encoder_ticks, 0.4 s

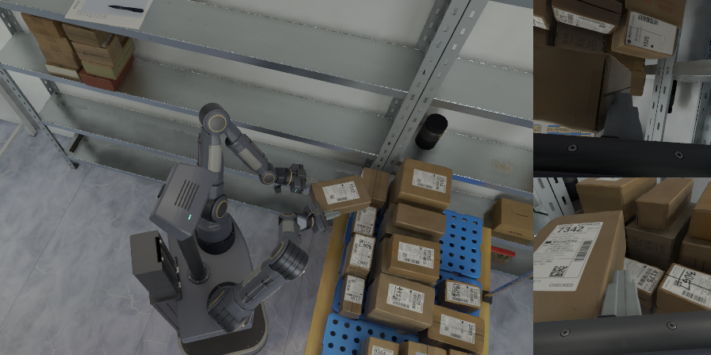R joints -34 45 11 113 50 -58 138, 531 76 1087, 93 14 -35, 13 -99 -5, 0. L joints 46 18 39 136 -11 -36 -23, 503 224 1089, 92 -19 -34, 17 98 -7, 0. Torso joints 576. Base. Camera 85 -512 2583, 13 47 -87, 97 -22 2
1658,2565,2169,3329,2621,1393,3617,0,2569,2249,2489,3590,1920,1644,1790,0,576,0,0,2048

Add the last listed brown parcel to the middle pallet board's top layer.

1652,2568,2178,3327,2607,1399,3623,1,2557,2261,2498,3589,1914,1644,1786,0,576,5,-7,2032
